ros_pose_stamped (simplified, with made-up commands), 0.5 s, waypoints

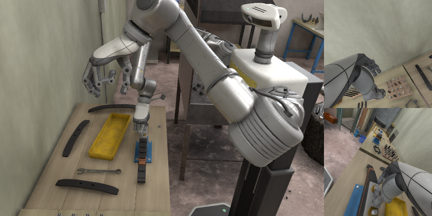R 472 -202 149, 0 0 -100, 42 91 0, 11, tips 17 32 122, 18 70 124, 7 47 79, -11 44 71. L 621 235 623, 0 0 -100, -100 0 0, 49, tips 13 -18 134, 25 -83 135, 6 -83 135, -11 -44 71. Base. Camera 623 850 939, -19 -83 -52, -98 19 5
right_pose: {position: {x: 0.4724, y: -0.2016, z: 0.1495}, orientation: {x: -0.218, y: -0.976, z: -0.002, w: 0.001}}
right_gripper: {position: 0.0109}
right_thumb: {thumb_x: 0.0166, thumb_y: 0.0316, thumb_z: 0.1222}
right_index: {index_x: 0.0180, index_y: 0.0705, index_z: 0.1237}
right_middle: {middle_x: 0.0071, middle_y: 0.0470, middle_z: 0.0795}
right_ring: {ring_x: -0.0110, ring_y: 0.0437, ring_z: 0.0707}
left_pose: {position: {x: 0.6211, y: 0.2349, z: 0.6230}, orientation: {x: 0.707, y: -0.707, z: -0.001, w: 0.001}}
left_gripper: {position: 0.0493}
left_thumb: {thumb_x: 0.0132, thumb_y: -0.0180, thumb_z: 0.1341}
left_index: {index_x: 0.0254, index_y: -0.0834, index_z: 0.1354}
left_middle: {middle_x: 0.0064, middle_y: -0.0834, middle_z: 0.1353}
left_ring: {ring_x: -0.0107, ring_y: -0.0436, ring_z: 0.0713}
base: {forward: 0.0000, left: 0.0000, turn_left: 0.000}

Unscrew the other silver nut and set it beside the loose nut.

right_pose: {position: {x: 0.4692, y: -0.2048, z: 0.1486}, orientation: {x: -0.681, y: -0.732, z: 0.000, w: 0.001}}
right_gripper: {position: 0.0116}
right_thumb: {thumb_x: 0.0169, thumb_y: 0.0313, thumb_z: 0.1223}
right_index: {index_x: 0.0188, index_y: 0.0701, index_z: 0.1238}
right_middle: {middle_x: 0.0070, middle_y: 0.0469, middle_z: 0.0798}
right_ring: {ring_x: -0.0110, ring_y: 0.0437, ring_z: 0.0717}
left_pose: {position: {x: 0.6197, y: 0.2320, z: 0.6240}, orientation: {x: 0.707, y: -0.707, z: -0.001, w: 0.000}}
left_thumb: {thumb_x: 0.0128, thumb_y: -0.0182, thumb_z: 0.1341}
left_index: {index_x: 0.0256, index_y: -0.0833, index_z: 0.1355}
left_middle: {middle_x: 0.0064, middle_y: -0.0836, middle_z: 0.1354}
left_ring: {ring_x: -0.0105, ring_y: -0.0436, ring_z: 0.0719}
base: {forward: 0.0001, left: 0.0002, turn_left: 0.001}
